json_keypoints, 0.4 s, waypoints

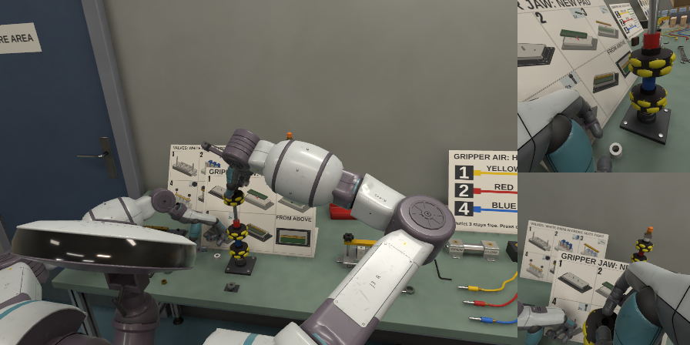R 735 10 282, 7 36 -93, 99 -16 2, 10, tips 24 35 134, 26 75 137, 9 56 78. L 771 125 30, -25 -28 -93, -74 68 -1, 17, tips 24 -32 133, 26 -84 135, 9 -54 93. Base. Camera -213 -333 798, 88 24 -41, 23 -97 -6
{"right": {"points": [725.9, -33.4, 394.0, 719.6, 12.4, 282.2, 749.5, 7.7, 282.7], "thumb": [24.2, 34.8, 134.1], "index": [26.3, 74.6, 136.6], "middle": [8.9, 56.1, 78.3]}, "left": {"points": [800.6, 158.8, 141.7, 757.1, 138.1, 30.3, 784.5, 112.8, 30.5], "thumb": [24.4, -31.8, 133.4], "index": [25.7, -84.5, 135.4], "middle": [8.6, -54.3, 93.0]}, "base": [0.0, 0.0, 0.000]}

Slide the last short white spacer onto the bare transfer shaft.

{"right": {"points": [725.4, -32.5, 355.2, 724.1, 12.3, 243.4, 743.9, 9.2, 243.8], "thumb": [25.2, 43.4, 129.5], "index": [29.0, 62.2, 130.2], "middle": [8.9, 56.2, 78.4]}, "left": {"points": [796.1, 139.5, 123.9, 750.0, 125.7, 12.4, 773.0, 96.5, 12.7], "thumb": [24.4, -32.7, 133.4], "index": [25.8, -83.5, 135.4], "middle": [8.6, -54.2, 92.3]}}
